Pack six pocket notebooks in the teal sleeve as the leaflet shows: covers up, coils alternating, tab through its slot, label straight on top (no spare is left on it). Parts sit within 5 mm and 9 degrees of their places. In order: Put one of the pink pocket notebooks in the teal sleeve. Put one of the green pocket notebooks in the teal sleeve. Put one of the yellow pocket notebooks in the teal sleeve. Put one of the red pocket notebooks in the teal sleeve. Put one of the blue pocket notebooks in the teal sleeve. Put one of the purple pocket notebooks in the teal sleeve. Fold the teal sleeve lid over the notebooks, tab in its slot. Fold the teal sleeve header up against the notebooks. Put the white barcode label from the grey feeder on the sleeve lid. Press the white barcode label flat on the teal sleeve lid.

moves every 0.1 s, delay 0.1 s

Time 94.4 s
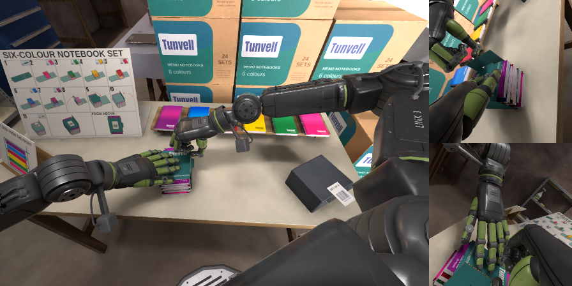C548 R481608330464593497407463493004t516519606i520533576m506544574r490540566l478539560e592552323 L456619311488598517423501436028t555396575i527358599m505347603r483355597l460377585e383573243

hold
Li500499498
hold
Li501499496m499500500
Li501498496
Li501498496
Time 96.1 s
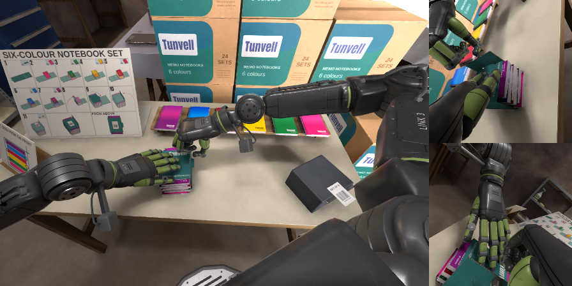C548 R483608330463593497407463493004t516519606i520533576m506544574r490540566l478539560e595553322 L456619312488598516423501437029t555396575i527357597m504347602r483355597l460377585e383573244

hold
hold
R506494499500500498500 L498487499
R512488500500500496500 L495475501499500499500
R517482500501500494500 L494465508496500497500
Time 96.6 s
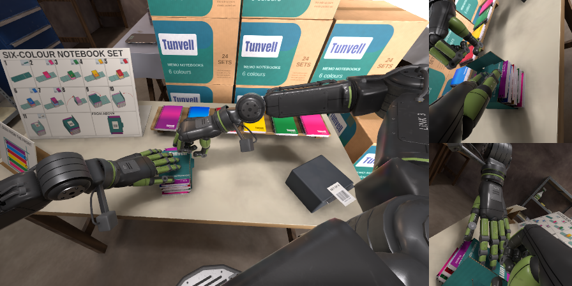C548 R484608329464593497407464493004t516519606i520533576m506544574r490540566l478539560e595553321 L456617311488598516423501437029t555396575i527357597m504347602r483355597l460377585e383572244

R519480500501500493500 L495462514493500495500
R516484501501500494500 L497466515493500494500
R511489500500500496500 L497475511495500495500e504486510
R505493499500500497500 L498486505
L499494501499499499500
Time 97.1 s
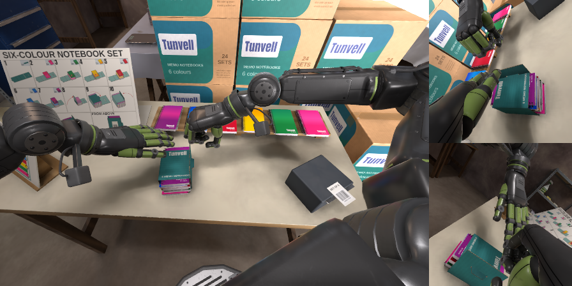C548 R493599330474596498404474493004t516519606i520533576m506544574r490540566l478539560e601549317 L454600317496600506422501437029t555396575i527357597m504347602r483355597l460377585e383562248

R499499498500500500500
hold
R500499499
R501498500 L498500499
R506496507e502498498 L486500500
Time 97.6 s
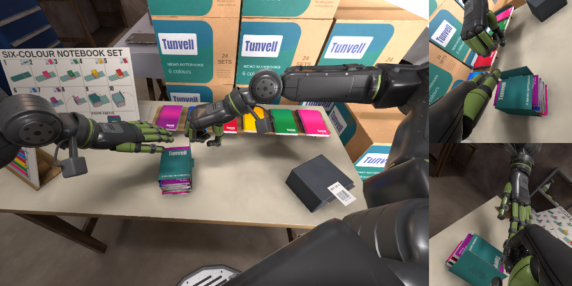C548 R494598330475597498404475493004t516519606i520533576m506544574r490540566l478539560e601548316 L454599318497600505423501436029t555396575i527357597m504347602r483355597l460377585e383561249

R512495517e505500496 L471500501
R519492528e507502494 L455500502
R525490534 L443501503
R526488537 L436500504
R525490535 L435500504500500501500
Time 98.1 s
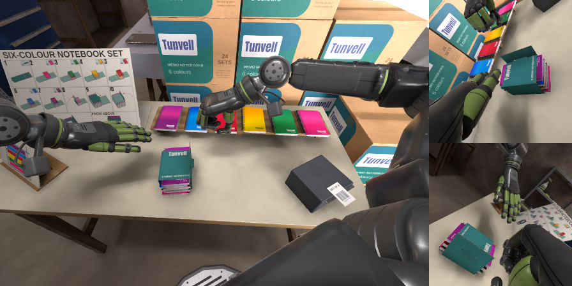C548 R502596342474597498404474493004t516519606i520533576m506544574r490540566l478539560e604549314 L436600319497600505423501436029t555396575i527357597m504347602r483355597l460377585e379563240

R520492527 L436501504
R513494517 L441501503
R506496507 L455500502
R502498501 L470500501
L486499500
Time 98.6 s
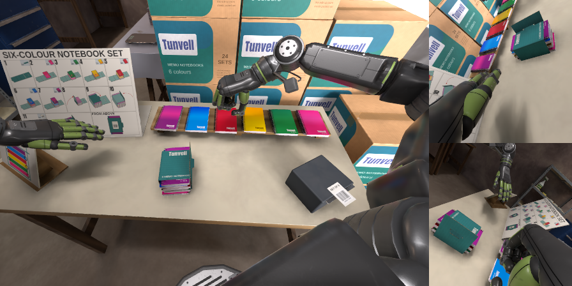C548 R511592354474597498404474493004t516519606i520533576m506544574r490540566l478539560e605550313 L404600322497600506423501436029t555396575i527357597m504347602r483355597l460377585e377564233

R500499499
L500499499
L500499499
B500500499
B498502494
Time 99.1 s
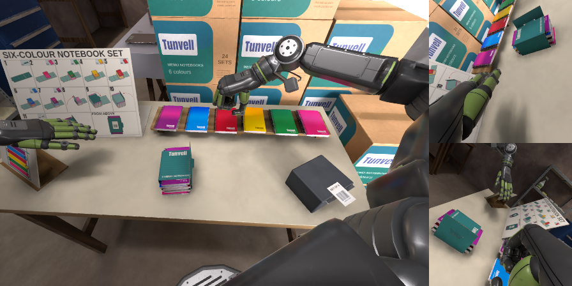C548 R512592354475597498404475493004t516519606i520533576m506544574r490540566l478539560e605550313 L400600322496600506423501437029t555396575i527357597m504347602r483355597l460377585e377564233

B495504483
B492507470
B489510458
B486513448
B483515439
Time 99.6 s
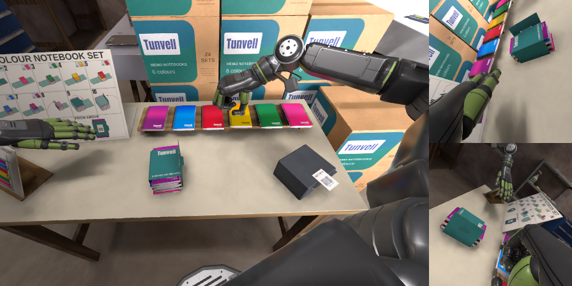C548 R512593354475597498404475493004t516519606i520533576m506544574r490540566l478539560e603550316 L400600322496600506423501436029t555396575i527357597m504347602r483355597l460377585e377564231

B481517432
B481518428
B480519425
B480519424
B480518425
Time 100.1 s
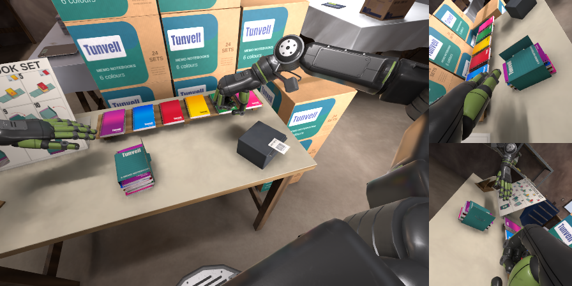C548 R511592354475597498404474493004t516519606i520533576m506544574r490540566l478539560e602550317 L400600322496600505423501436029t555396575i527357597m504347602r483355597l460377585e377564231

B481517429
B483516435
B485514443
B487512452
B490509463
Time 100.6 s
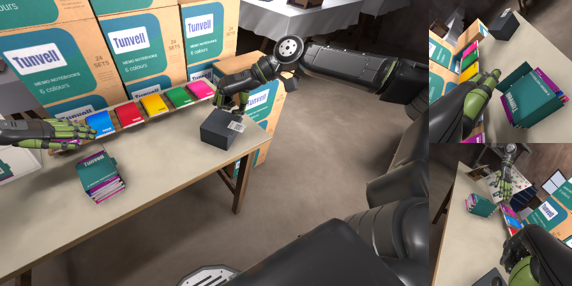C548 R511592355475597498404474493004t516519606i520533576m506544574r490540566l478539560e603550316 L400600323496600506423501437029t555396575i527357597m504347602r483355597l460377585e377564233

B493506475
B496503487
hold
hold
hold
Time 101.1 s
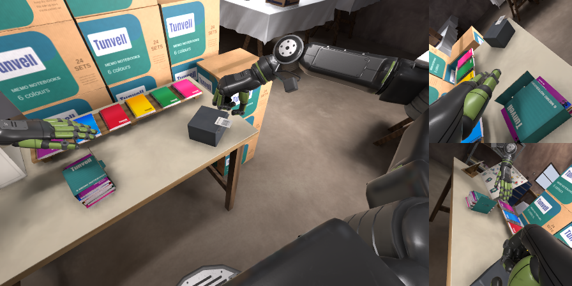C548 R511593355475597498404475493004t516519606i520533576m506544574r490540566l478539560e605550313 L400600322496600506423501436029t555396575i527357597m504347602r483355597l460377585e377564234

hold
hold
Rt500500502i500500506
Rt501495509i501507528
Rt501484516i500536547
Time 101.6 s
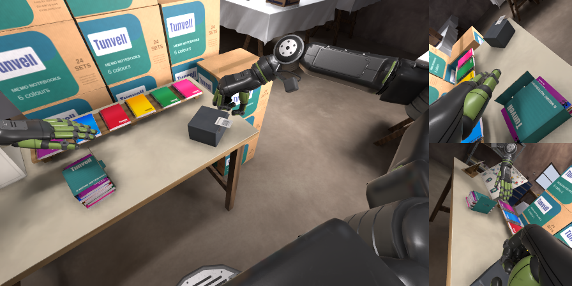C548 R511592354475597498404475493004t516519608i520533581m506544574r490540566l478539560e605550313 L400600322496600506423501436029t555396575i527357597m504347602r483355597l460377585e377564233

Rt502474514i496566538
Rt499476506i495560515
hold
Rt497495499i498512497
Rt498498500
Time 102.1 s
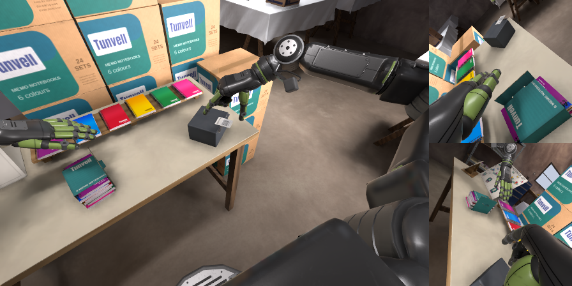C548 R511592354475597498404475493069t516490623i515602625m506544574r490540566l478539560e605550313 L400600322496600506423501436029t555396575i527357597m504347602r483355597l460377585e377564233

hold
Rt500499500
Lt501501500i498504505m500502502
Lt502509507i492526522m500522516r500511510l500502503
Lt498522512i490559530m500575519r502552523l502520515
Lt487535512i493580520m501600483r506592501l511563514
Lt474543502i498561506m502576454r507585460l516578481
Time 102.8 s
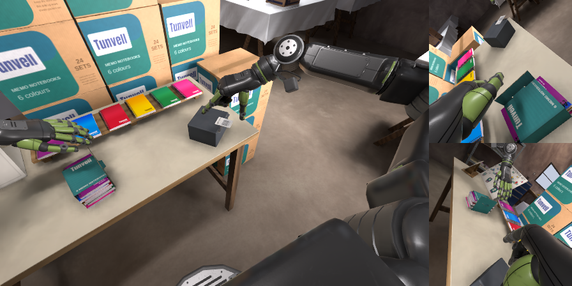C548 R511592354475597498404475493072t515488623i515606624m506544574r490540566l478539560e605550313 L400600322496600506423501436007t555406583i519386620m504381622r483375613l460384591e377564233

Lt473536495i501531498m501530457r504545448l513555461
Lt481524495i501511498m501505481l508518465
Lt491510497i500502499m501500494l503501485
Rt500501500i500499500 Lt496503497i500504499r500500497l501500495
R502500501500503502500t500512502i500489502 Lt498501498i500504499l500500498
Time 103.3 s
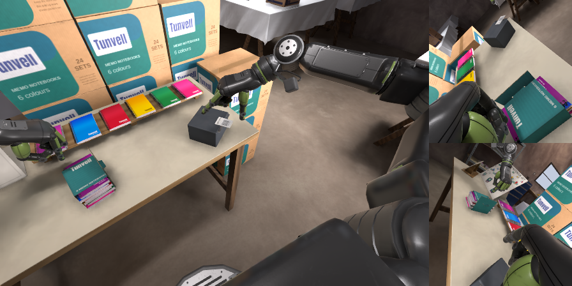C548 R511592354475597498404475493072t515488623i515606624m506544574r490540566l478539560e605550313 L400600322496600506423501436000t523454583i517448626m506456575r490460567l477462562e377564233

R504502504499507505500t500512501i500486501 Lt499501499l500500499
R508505507498512508500t500514501i500485501 Lt499501499
R512507510498517511500t500511500i500488500
R514508512499521514500t500512500i500488500 Li500501500
R514509513499522515500t500512500i500488500
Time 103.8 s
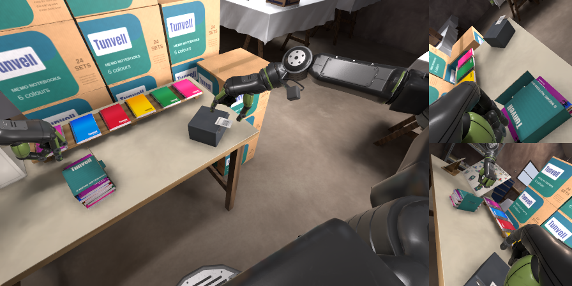C548 R514595358464593501407464510046t515505625i515587625m506544574r490540566l478539560e610553308 L400600322496600506423501436000t521456580i517451625m506456574r490460566l477461560e377564233

R513509513500521515500t500511500i500488500
R512508512501520514500t500509500i500488500
R509506509501515510500t500509500i500495500
R505504504500508505500t500510500i500495500
R502501501500504502500t500503499i500494499
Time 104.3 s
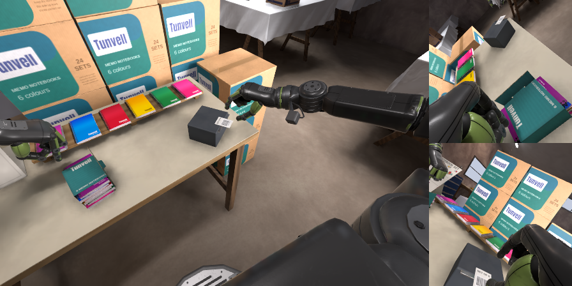C548 R520599365445581519429442541021t515521625i515569626m506544574r490540566l478539560e617556298 L400600322496600506423501436000t521456580i517453624m506456574r490460566l478461560e377564234

R501500500500502501500t501512496i502482495m500500497r500500498l501500498
R500499500501502502500t500505499i500496499m500500499r500500499l501500500e501504498
R500499500501502502500t501512498i501493498m500500498r500500498l500500498e501507497
R502501500500502502500t500497501i499504502m500500502r500500501l500500501e501508496
R503500500500502502500t500495502i499507502e501507496
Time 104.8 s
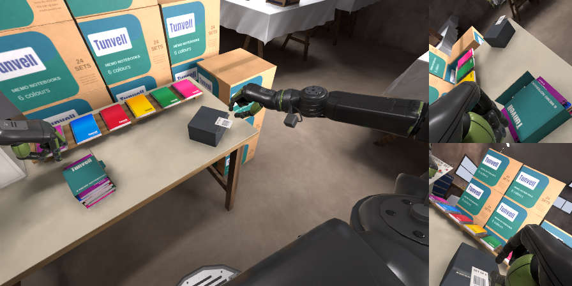C548 R521600366443580522433440544002t515534623i516558623m506544572r490540565l479539559e618558297 L400600322496600506423501436000t521456580i517453624m506456574r490460566l478461560e377564234

hold
hold
hold
hold
R496501498501499501500
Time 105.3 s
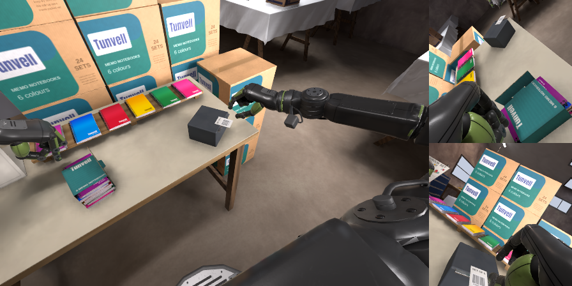C548 R521600367443579523435439545011t515528625i515565625m506544574r490540566l479539560e618559296 L400600322496600506423501436000t521456580i517453624m506456574r490460566l478461560e377564234

R496503497502499503500
R501504498502500504500
R506504500502501505500
R505503499502501505500
R502503498502500504500
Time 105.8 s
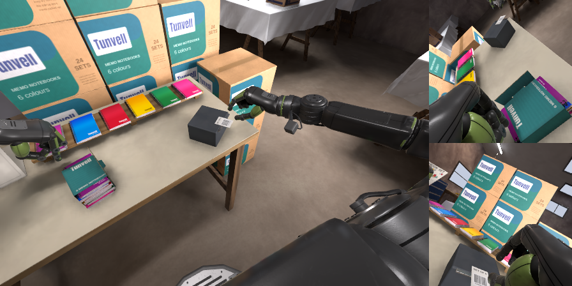C548 R521602367438574525439434543011t515528625i515565625m506544574r490540566l479539560e619567294 L400600322496600506423501436000t521456580i517453624m506456574r490460566l478461560e377564234

R502504499502500505500
R503509499504500510500e493550481
R505515499507500515500e482574471
R507519499508501517500e470579468
R505518499507501517500e462569472
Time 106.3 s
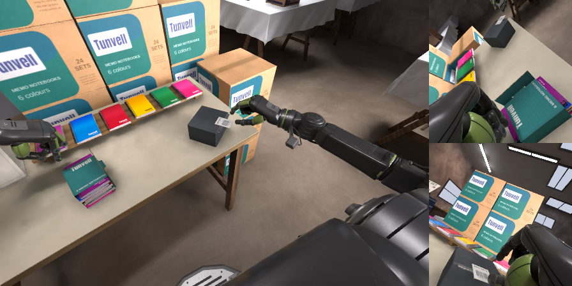C548 R523608366425559530452420537011t515528625i515565625m506544574r490540566l479539560e615590286 L400600322496600506423501436000t521456580i517453624m506456574r490460566l478461560e377564234

R500515500506500514500e461553481
R495510501505499511500e464538490
R490504503e473523498
R489499504e483512502
R494497502e492505502
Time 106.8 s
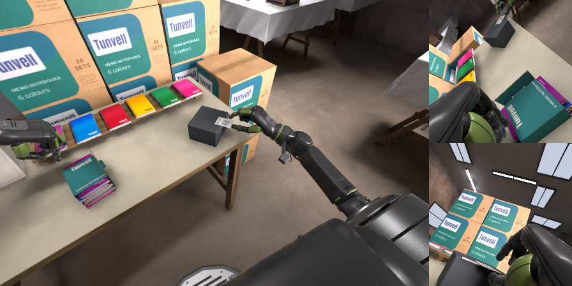C548 R520613368415541534469410530011t515528625i515565625m506544574r490540566l479539560e596616277 L400600322496600506423501436000t521456580i517453624m506456574r490460566l478461560e377564234

Re498501500
hold
R500499499
Rt500507500i500496500
hold
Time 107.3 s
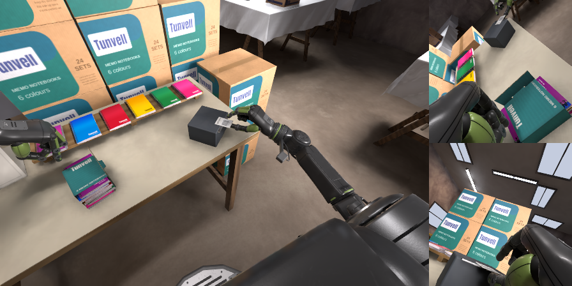C548 R519613368415541534468410530010t515529625i515564625m506544574r490540566l479539560e594617278 L400600322496600506423501436000t521456580i517453624m506456574r490460566l478461560e377564234

Rt499506499i500496500
Rt500506499i501496500
Rt500505500i501496500
Ri500495500
Rt500503500i500496500
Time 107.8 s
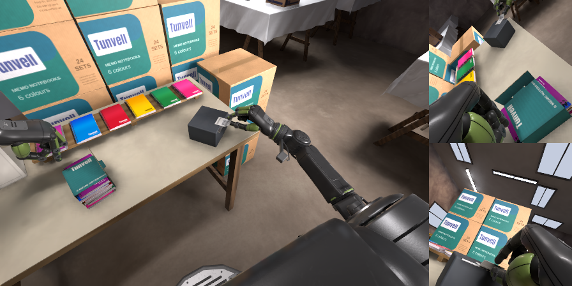C548 R519613368415541534468410530000t515539624i516558625m506544574r490540566l479539560e594617278 L400600322496600506423501436000t521456580i517453624m506456574r490460566l478461560e377564234

Rt500504500i500495500
Ri501495500
Rt500503499i501496499m500500499l500500499
Rt500505497i501494497m500500497r500500497l500500497
Rt501506497i501496497
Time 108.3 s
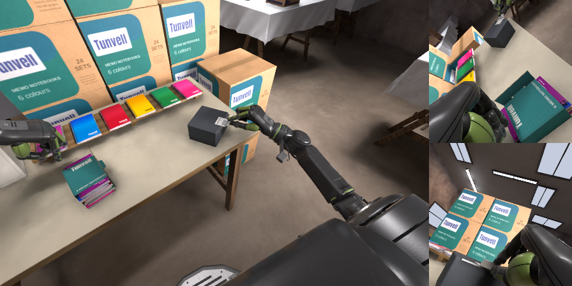C548 R519613368415541534468410530000t515540625i517552626m506544574r490540566l478539559e594617278 L400600322496600506423501436000t521456580i517453624m506456574r490460566l478461560e377564234

Rt501512497i501496498m500500497r500500497l501501497
Rm500500497r500500497
Rt501508498m500500497l500501498
Ri501492498m500500497r500501498l500501498
Rr500501498e489509497
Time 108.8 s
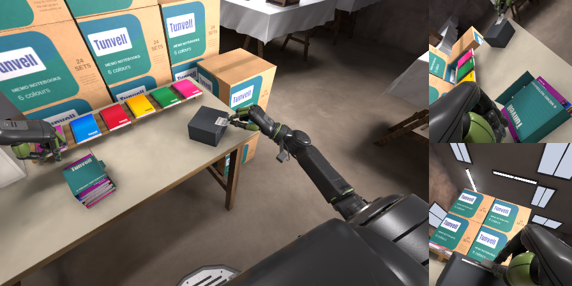C548 R519613368415541534468410530000t515543624i517554626m506544568r490540561l479540555e594617278 L400600322496600506423501437000t521456580i517453624m506456574r490460566l478461560e377564234

Re479516494
R500499499500501501500e474517493
Re472516494
R501499499e469516496
Re466514498
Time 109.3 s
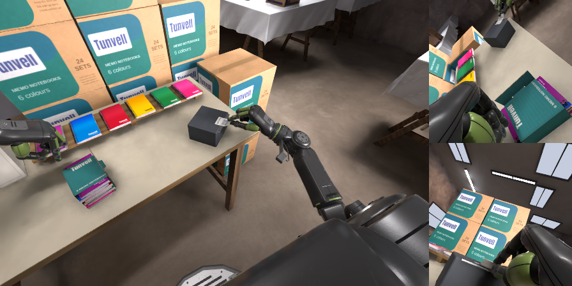C548 R519613368415540534469410530000t515542624i517553626m506544567r490541559l479541554e583624275 L400600322496600506423501436000t521456580i517453624m506456574r490460566l478461560e377564234

R501499500e465512500
R502496499e476507501 L500501500502499497500
R504489497e493502501 L499505501505498492500
R504478497 L497509502508497487500
R503468497 L496512503510497483500
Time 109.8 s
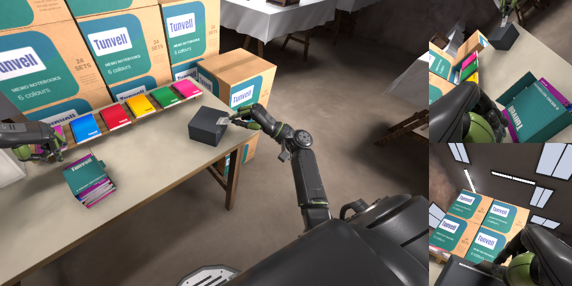C548 R520610367415540534469410531000t515542624i517553626m506544567r490541559l479541554e570629274 L400602323504599510424510435000t521456580i517453624m506456574r490460566l478461560e377566232

R496462495500501499500 L496512503510497484500
R486462491500502498500 L497509502508497488500
R469472484498503496500 L499504501505497493500
R451487476497505494500 L500501500502499497500
R442495471497506494500e489506491
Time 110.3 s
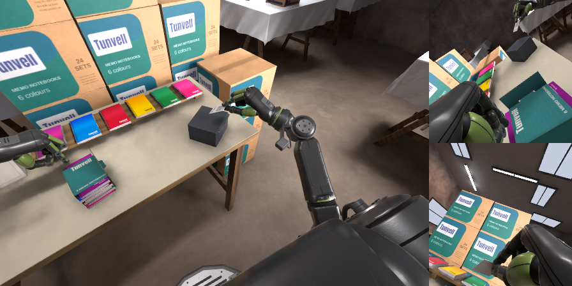C548 R510594363419546536465412534000t515542624i517553626m506544567r490541559l479541554e576627276 L399606325525594524433535435000t521456580i517453624m506456574r490460566l478461560e377575227

R441497470497506495500e470511491
R441497471496506494500e459512493
R442497472496507494500e458508496
R442497473496507494500e457505498
R441498472496507494500e453503499
